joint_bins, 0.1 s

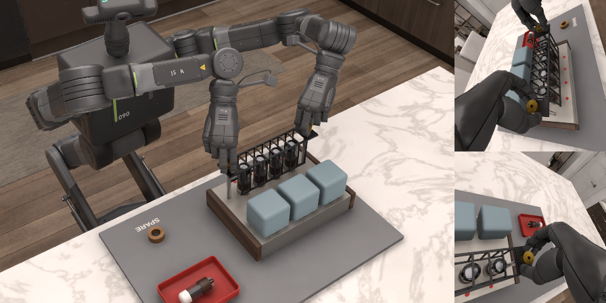R joints 138 4 -105 76 95 -102 106, 529 -11 186, 0 0 -100, 73 -69 0, 22, tips 15 28 124, 24 65 126, 5 64 126, -10 42 56, -22 42 51. L joints 120 45 -85 73 120 -84 -33, 552 217 186, 0 1 -100, -38 92 1, 22, tips 17 -27 124, 24 -64 125, 6 -64 125, -9 -41 57, -22 -42 50. Torso joints 199. Base. Camera 1252 -612 1076, -57 47 -67, 64 77 -1

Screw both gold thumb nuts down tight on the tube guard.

123 142 136 141 120 146 95 77 128 126 128 128 131 128 128 130 128 128 127 130 128 127 129 136 131 120 144 106 134 177 76 127 129 128 128 125 128 128 125 128 127 128 130 129 130 130 128 128 128 128
